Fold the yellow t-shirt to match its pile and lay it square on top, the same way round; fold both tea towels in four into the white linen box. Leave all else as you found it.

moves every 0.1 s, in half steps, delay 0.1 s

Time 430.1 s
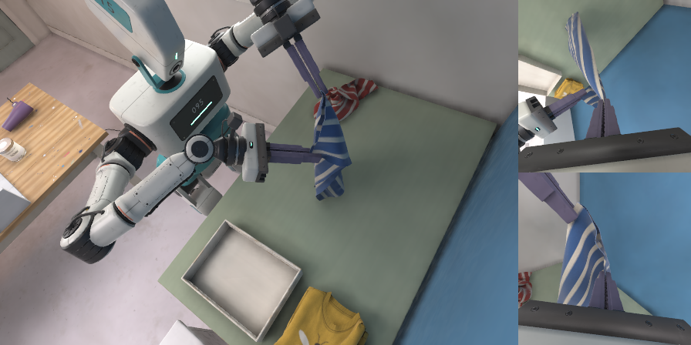C559 R501652343591540507509497400003e376638299 L506625363538572442593471524003e500625457

R467474491498486509500 L487498507497526503500
R466472494498486509500 L487498507494526501500
R466470496498486511500 L485496508494526501500
R467468498497484511500 L486498510496526501500
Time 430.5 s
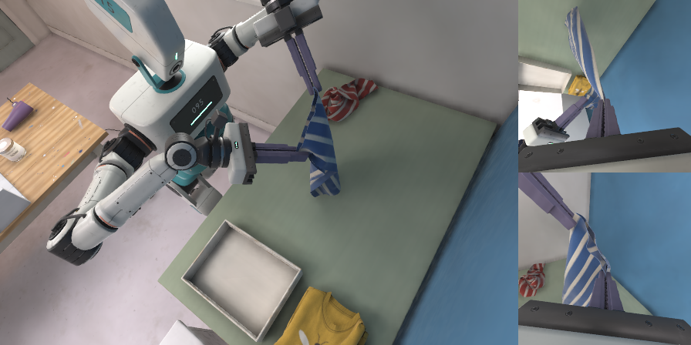C559 R493646341587546516519497402003e371637298 L503624365524570433596473507003e503630461

R468466497498484509500 L486498510496526501500
R469466499498486509500 L485498508495526503500
R470466503498486509500 L487498507495524503500
R473466507498486509500 L488498509496524501500
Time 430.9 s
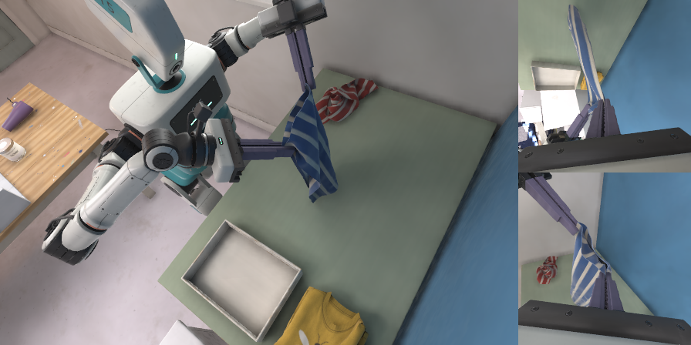C559 R486638341581552525531497405003e369636298 L500624367510568427596474489003e506635464

R475466508498486509500 L486498510496526501500e507516513
R476464510498486509500 L485498508494526501500
R476466512496484509500 L488498509494526501500
R478468511498484509500 L488498509496526501500
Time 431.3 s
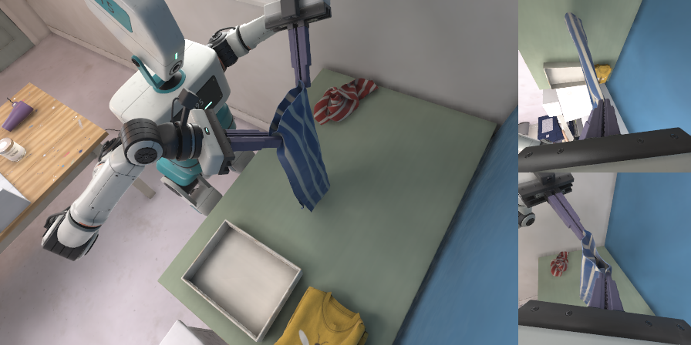C559 R480630343574558532541497409003e372633300 L497624369494565424592474471003e508639466

R478470511498486509500 L485498508496524501500
R480472513498486509500 L485498508496524501500
R484476512498490507500 L489498507496520501500
R490484509499492506500 L493498504496514501500
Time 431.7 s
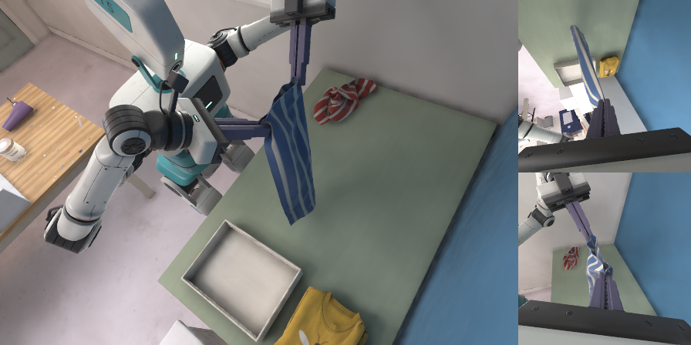C559 R476624346567563538550499414003e376629303 L494623371480562424586473456003e509642466

R495492503 L494500501498508500500
R498498500
hold
hold
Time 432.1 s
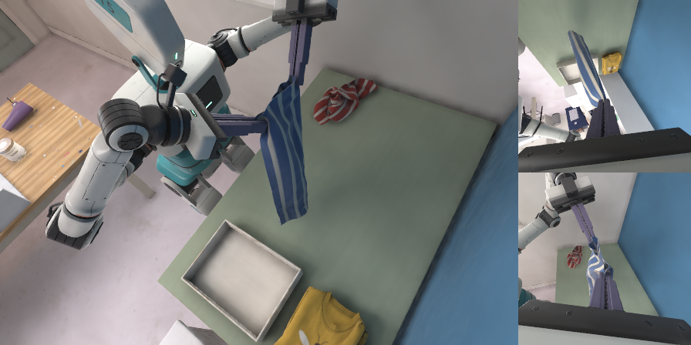C559 R475623346565564540552500415003e377628303 L493623371477561424584473453003e509643465

hold
hold
hold
hold
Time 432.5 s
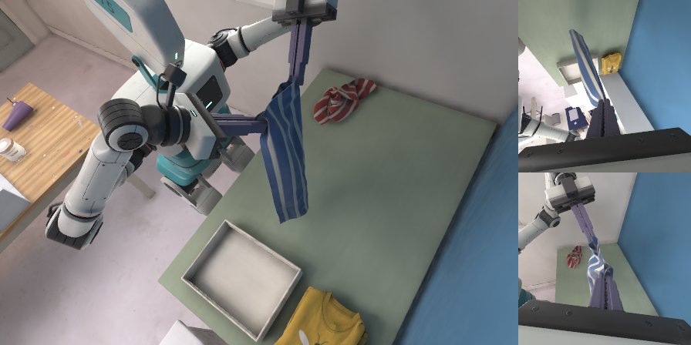C559 R475623346565564540552500415003e377629303 L493623371478561424584473453003e509643465

hold
hold
hold
hold
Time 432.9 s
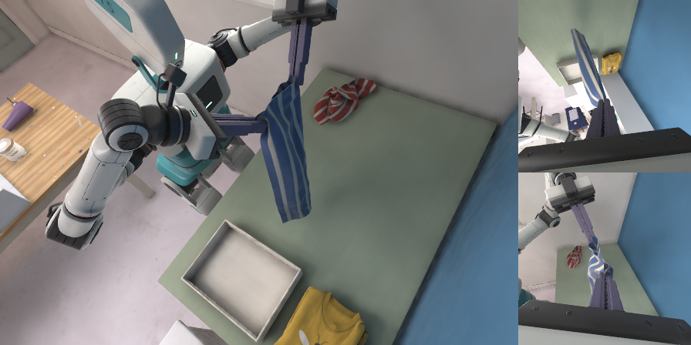C559 R475623346565564540552500415003e377629303 L493623371478561424584473453003e509643466

hold
hold
hold
hold
